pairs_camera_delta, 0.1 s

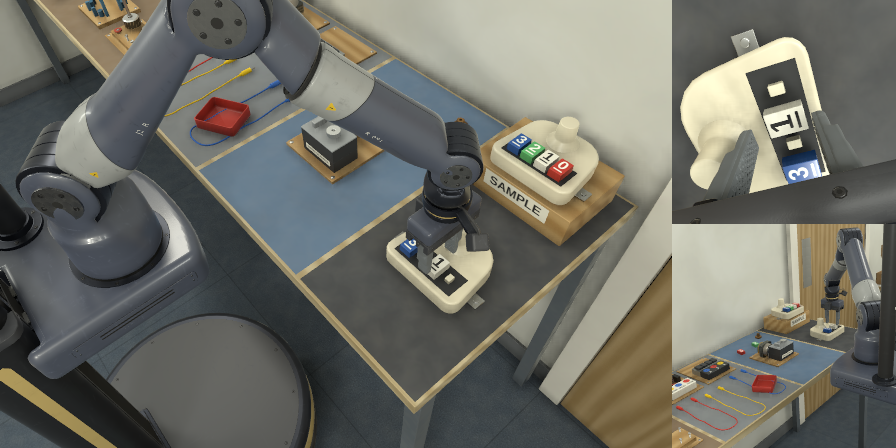R 167 50 862, 7 62 78, -77 53 -35, 50. Base. Camera 790, -6 -62 -78

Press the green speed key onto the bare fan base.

position x=-3 y=-44 z=-5 rotation rx=+0.1 ry=+0.6 rz=+0.8
